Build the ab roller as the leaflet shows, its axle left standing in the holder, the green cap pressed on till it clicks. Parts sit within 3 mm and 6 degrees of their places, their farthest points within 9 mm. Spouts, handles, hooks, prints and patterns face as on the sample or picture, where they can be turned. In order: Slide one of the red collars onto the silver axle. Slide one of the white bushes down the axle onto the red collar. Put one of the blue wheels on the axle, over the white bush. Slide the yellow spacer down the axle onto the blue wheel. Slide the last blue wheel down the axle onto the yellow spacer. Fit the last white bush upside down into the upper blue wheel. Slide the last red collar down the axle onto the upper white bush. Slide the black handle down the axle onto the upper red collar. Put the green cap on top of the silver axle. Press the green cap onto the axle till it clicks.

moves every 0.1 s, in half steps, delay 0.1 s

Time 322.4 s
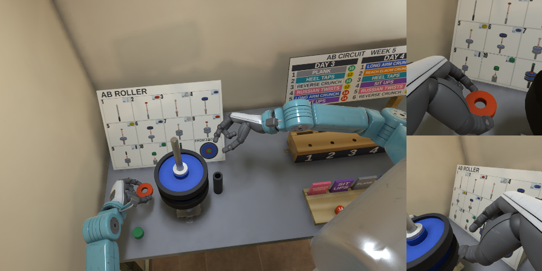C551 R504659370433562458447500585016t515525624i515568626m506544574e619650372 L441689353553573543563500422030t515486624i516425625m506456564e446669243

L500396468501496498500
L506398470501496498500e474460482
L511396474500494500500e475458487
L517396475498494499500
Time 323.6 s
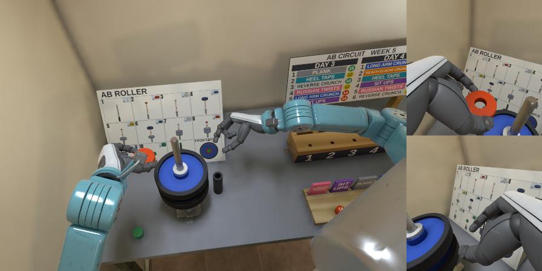C551 R504659370433562458447500585016t515525624i515568626m506544574e619650372 L458628342544573552576500435030t515486624i516425625m506455563e436646249

L549460507500494500500
L525480506
hold
hold
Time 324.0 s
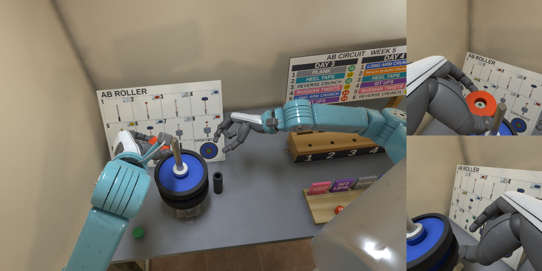C551 R504659370433562458447500585016t515525624i515568626m506544574e619650372 L467621343542573554579500438030t515486624i516425625m506455563e437640260

L500500500
R502504501500502500500t500497500i500503499 L502500501
R507524497502506497500t500491500i500508499 L512502514
R513548495503514492500t500486500i499514500 L522504528
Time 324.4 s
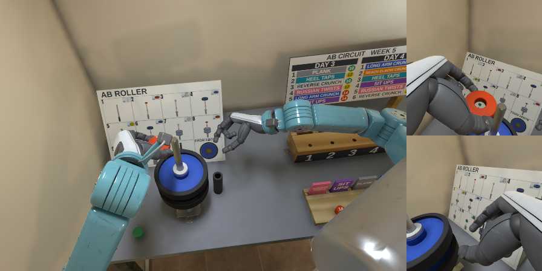C551 R504661370433563460449500586020t515523624i516571625m506544574e620651371 L467621344542573554579500438030t515486624i516425625m506455563e437640261

R523568494504522488500 L528506537t503481497i501518496
R529580493504526483500i500507500 L526508535
R532586493505528482500 L522508528
R528586491508528481500e497538481 L515508517
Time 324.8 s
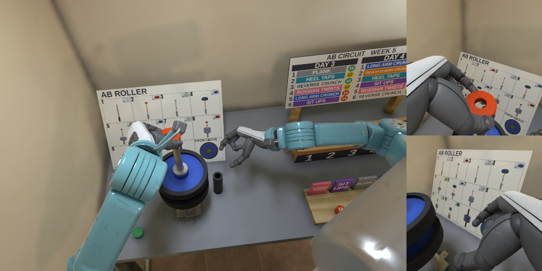C551 R509675370434570472463502593036t515512624i515582625m506544574e621657369 L473622350542573554578500438030t516486624i515425625m506455563e440640267

R518586488508528481500e482540480 L506512509
R505582489507528483500e466544479 L500518503
R492566490505524486500 L498524499
R484546491502516490500 L500528500
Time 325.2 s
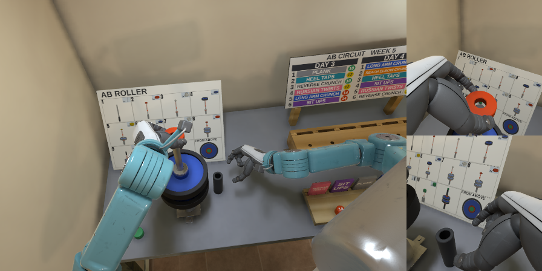C551 R512694368440579490484500599037t515511624i515582625m506544574e616668363 L474626352542573554579500438030t517486624i514425625m506455563e441642268

R489524495502508494500 L500546500
L500568500e499538470
R500500500 L500590500t500481497e500548461
L500600500
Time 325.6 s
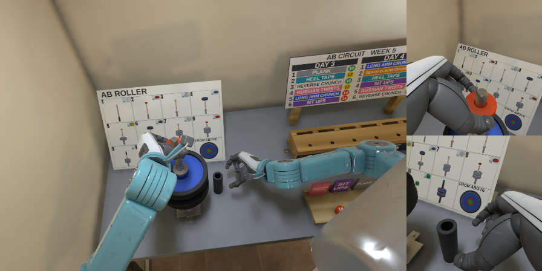C551 R511697367442581493488500599037t515511624i515582625m506544574e613670362 L474640352542573554578500438030t517486624i514425625m506455563e441650262

L500590500
L501568498
L501546498
L500530500
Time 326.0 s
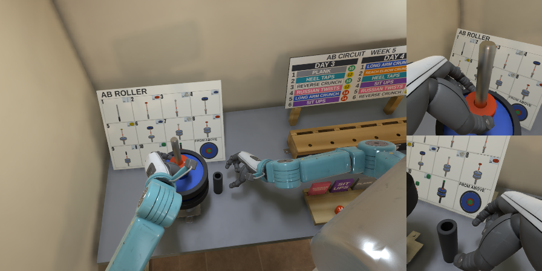C551 R511697367442581493488500599037t515511624i515582625m506544574e613670362 L474655352542573554578500438030t516486624i514425625m506455563e442658256

L500516500
hold
L500502500
hold
R497504500t501504500i500497500 Lt500486498i502514498
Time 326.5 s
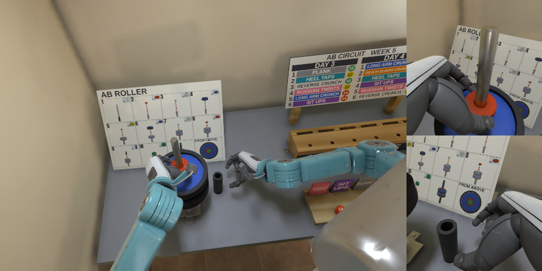C551 R511697367442581493488500599037t515511624i515582625m506544574e613670362 L474657352542573554579500438030t516486624i515425625m506455563e443660254

R490514500t501506500i500495500 L500500500t500495500i501505500
R482526497t500506500i500495500 Lt500501500i500499500
R475536494t500504500i500495500
R470542494t500503500i500495500 Lt500502500i499498500
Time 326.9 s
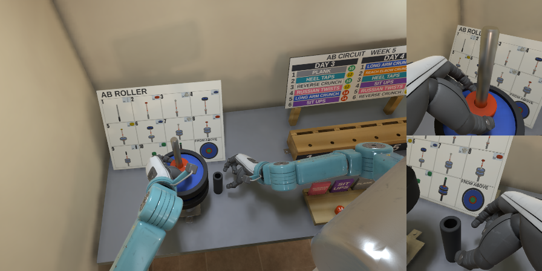C551 R507702367442581493488500599029t515517624i515577625m506544574e610673360 L474657352542573554579500438033t516487624i515423625m506455563e443660254

R472542495t500503500e474512489 Lt500502500i500498500
R477534498t500503500i500496500 L498498499t500505500i500493500m500500502
R481524499t500504500i500496500 L487490481500496500500m500501506
R490516498i500496500 L471482461500492500500t499502500m500502507
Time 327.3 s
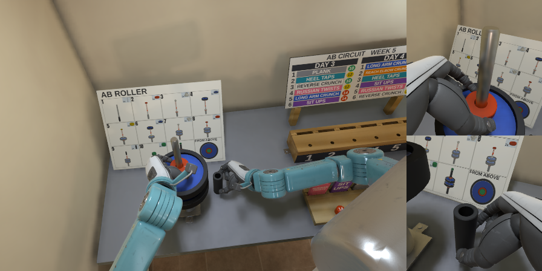C551 R502709367442581493488500599024t515520624i516573625m506544574e606675358 L473657351542573554579500438038t516490624i515419625m506455564e443659254

R494506498t500504500i500496500 L452484435500484500500m500501507
Rt500504500i500496500 L442494418500478500500m500500505e477480411
R500500500i500496500 L441524417500474500500t500499500m500499504e484486396
Rt499504500i499496500 L445554428500472500500e498496398
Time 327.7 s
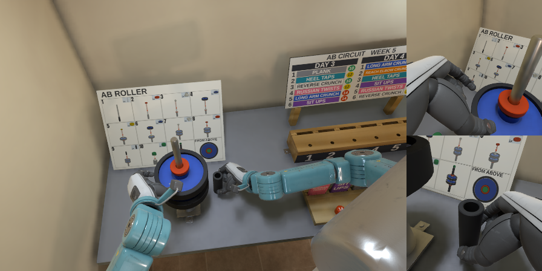C551 R501711366442581493488500599018t515524624i516569625m506544574e605676358 L461656335533573560587500452040t515491624i515416625m506457573e438656236

Rt499500500i499500500 L457582446498470499500
Rt501509498i501491498m501500499 L467596463498470499500
Rt502519495i503481494m501500497 L477608477500470500500
Rt503526491i504474490 L483608486499470502500
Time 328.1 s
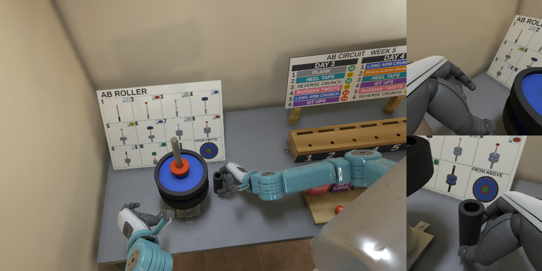C551 R501711366442581493488500599015t515525624i515568625m506544573e605676358 L454673327522573565595500469040t515491624i515416625m506456574e440659223

Rm500500497 L490598490499474502500
Rt503526492i504475491m500500497 L493576493500480500500e525534496
Rm500500497 L496544495
Ri503475491m500500497
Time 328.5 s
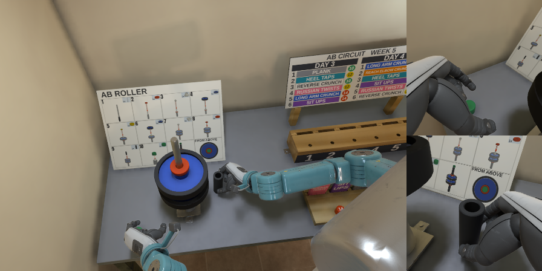C551 R501711366442581493488500599013t514527624i519566625m507544569e605676358 L451692325510572568599500486040t515491624i515416625m506456574e447669220

Rm500500497 L500502500
hold
R500496500t505525491i501474490m500500497 L502494501t500499500i501501500
R502470501500496500500 L506468502499502502500
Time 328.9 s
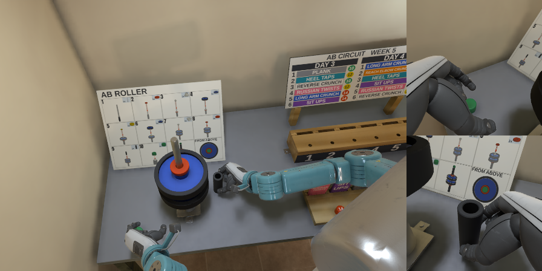C551 R501711366442581493488500599013t514527624i518567625m507544566e605676358 L451692325510573568599500486040t515491624i515416625m506456574e447669220

R503436502498492499500 L514438505499508502500
R505408503498486499500t505525491m500501498e504454537 L520412509497514500500
R505392503500480497500e505442542 L522398513497518500500
R507386505498478496500e503438541 L523390519497520500500
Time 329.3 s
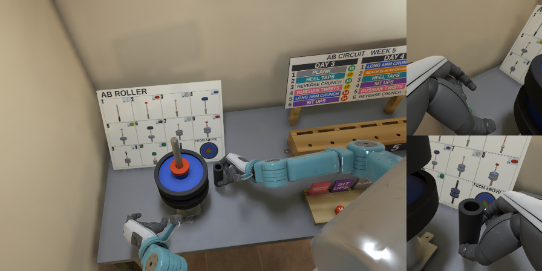C551 R502693367444582487478501598014t516527624i516567625m507545563e606667364 L455675326515574566597500477039t515490624i515417625m506456574e443664226

R505386503497478498500e501438537 L524390522496522502500
R500386503497480498500e494438533 L523392523496522502500
R497386500498480499500e487436530 L521392526497520500500
R494386498498480499500 L519392528497520500500
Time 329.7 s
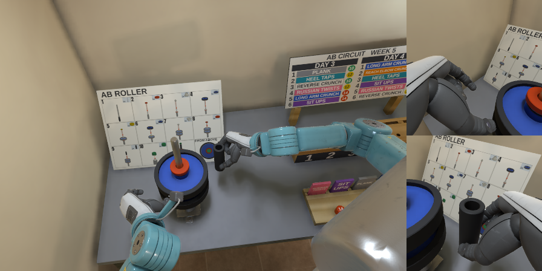C551 R503668367448582477463503593014t517527624i516567625m507545563e604654371 L460652331524576561593501462039t515490624i515417625m506456574e438656241

R487388498497480498500 L520392531499520502500
R479388495497480498500 L519390533499522502500
R472388491497480498500 L517392531497522500500e492418560
R465392488498480499500 L514392532497522500500e495406550
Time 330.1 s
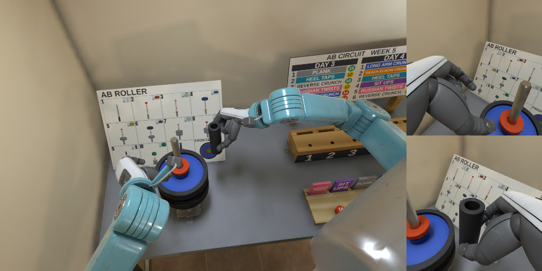C551 R500647366452582469452505587014t517527624i516567625m507545563e599644374 L464631337532577556586501450039t515490624i515417625m506456574e437647254

R458396487498480499500 L513390531498524503500e503414548
R451400486498480499500 L512390532498526503500
R447406485498480499500t502525492 L508396530497528500500e515422542
R451424486498484499500 L506422523497526500500e510434521
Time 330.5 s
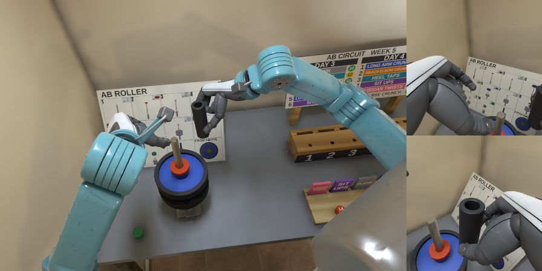C551 R489623362460583460438507578014t517527624i516567625m507545563e582625373 L467605344541579545574500433039t515490624i515417625m506456574e439624268

R462444488498488499500 L504448515499522502500e506456509
R480470493 L501476508
hold
L500500503
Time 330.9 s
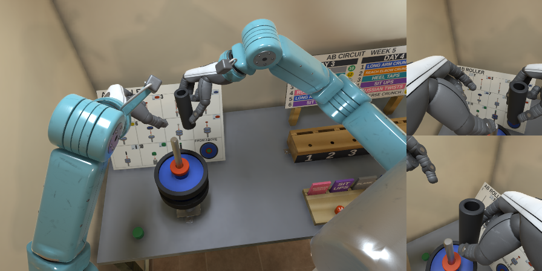C551 R484615360463583457433508574014t516527624i516566625m507545563e576619371 L468598346545580540567500426039t515490624i515417625m506456574e440618269

L500500500
hold
hold
R489502492502494504500
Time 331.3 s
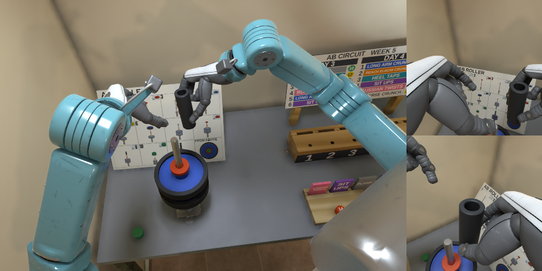C551 R484615360463582458434508574014t516527624i516566625m507545563e576620371 L468598346545580540567500426039t515490624i515417625m506456574e440618269

R478504482504488508500
R468508473506486509500
R466508469507486507500t502526491i504475491
R471508475504492505500
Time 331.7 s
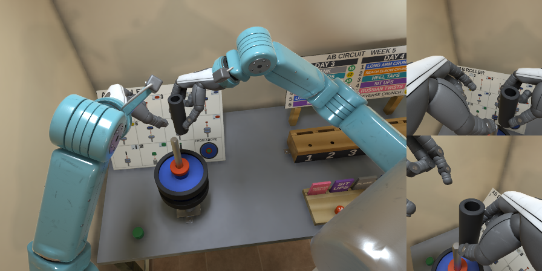C551 R478616355462582457426501568014t516527624i516567625m507545563e572622369 L468598346545580541567500426039t515490624i515417625m506456574e440618269

R481508485500496503500
R491512491
R497516498
R500518500
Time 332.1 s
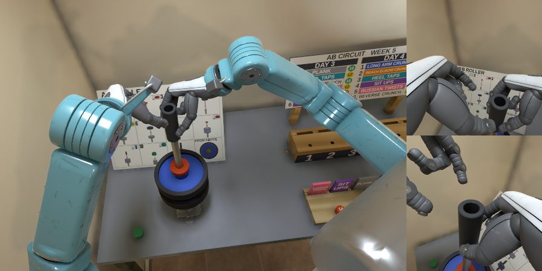C551 R476619353462582457425500566014t514527624i518567625m507545563e571623368 L468598346545580541567500426039t515490624i515417625m506456574e440618269

R502516501
R500510500
hold
hold
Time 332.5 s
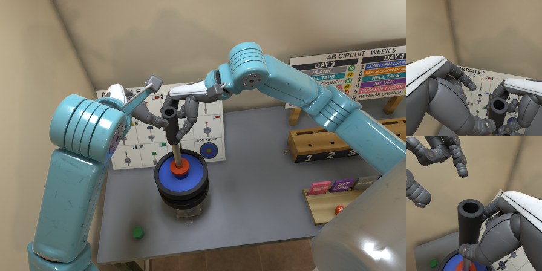C551 R476621353462582457425500566014t514527624i518567625m507545563e571625369 L468598346545580541567500426039t515490624i515417625m506456574e440618269

Rt505525491
L500502503t500498500i500503500
L505510506t500495500i500506500
L513522509
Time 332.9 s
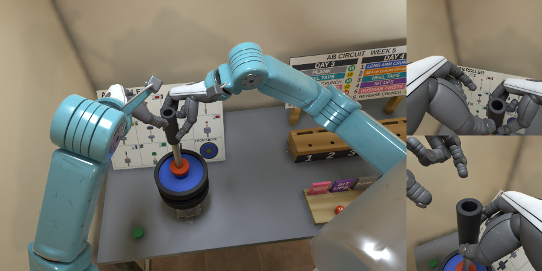C551 R476621353462582457425500566014t516527624i518567625m507545563e571625369 L468599346545580541567500426037t515489624i516418625m506456574e440618269

L520532514t500496500i500505500
L522536518t500496500i500505500
L520536517
L517530514t500496500i500504500
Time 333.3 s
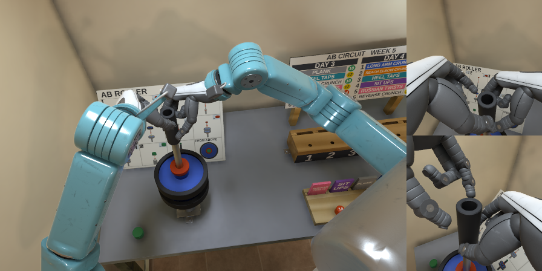C551 R476621353462582457425500566014t516527624i518567625m507545563e571625369 L473606350545580540567500426028t515484624i516426625m506456574e440623271

L512520511t500496500i500504500
Rt505525491i501474490 L507514507t500496500i500504500
Lt500496500i500504500
L502502501t500496500i500504500
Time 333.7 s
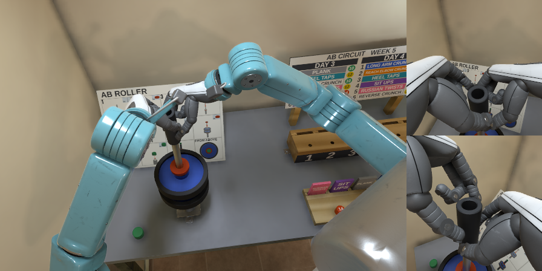C551 R476621353462582457425500566014t518527624i516567625m507545563e571625369 L475610351545580541567500426022t515480624i516429625m506456574e441625272

Lt500496500i500499500
Lt500496500
L500500500t500496500
Rt502525491i504475491 Lt500496500
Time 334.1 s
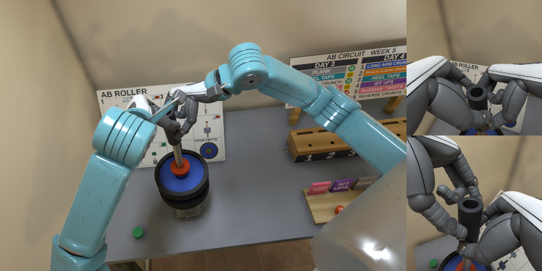C551 R476621353462582457425500566014t519527624i515567625m507545563e571625369 L475610351545580541567500426018t516475624i516428625m506456574e441625272

Lt500496500
Lt499496500
Rt500525492 Lt499496500
Lt500499500
Lt501492498i501510498m500500499
